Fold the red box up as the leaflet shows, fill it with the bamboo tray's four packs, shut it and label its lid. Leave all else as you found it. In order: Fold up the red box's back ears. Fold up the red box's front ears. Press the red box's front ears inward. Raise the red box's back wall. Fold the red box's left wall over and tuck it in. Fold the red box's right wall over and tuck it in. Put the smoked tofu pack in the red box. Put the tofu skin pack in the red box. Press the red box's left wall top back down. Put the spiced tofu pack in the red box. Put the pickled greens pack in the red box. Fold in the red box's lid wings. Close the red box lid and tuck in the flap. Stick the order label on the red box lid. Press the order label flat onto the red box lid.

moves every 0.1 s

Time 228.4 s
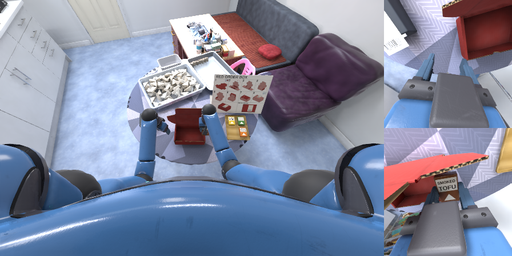C563 R516700348501600501600499499050e540648271 L449692343511598514590496457064e441652257 E500562

R451499500
R451500501
R451502501
R452507501
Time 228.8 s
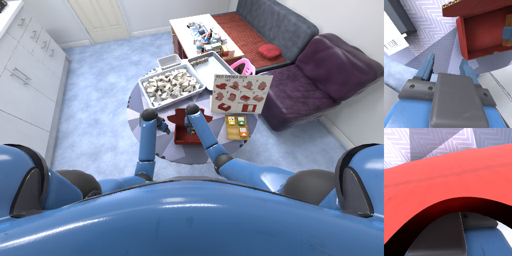C563 R494700348501600501600499499050e531645277 L449692343511598514590496457064e441652257 E500562

R457511501
R474507500
hold
hold
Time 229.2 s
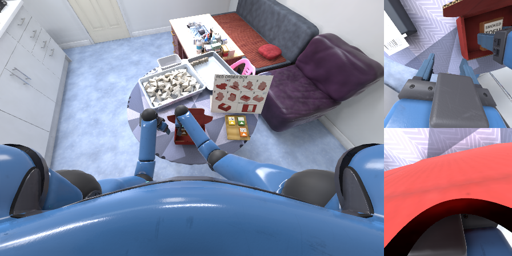C563 R482703348501600501600499499050e525642280 L449693343511598514590496457064e442652257 E500562

R501500500
hold
hold
R500515500
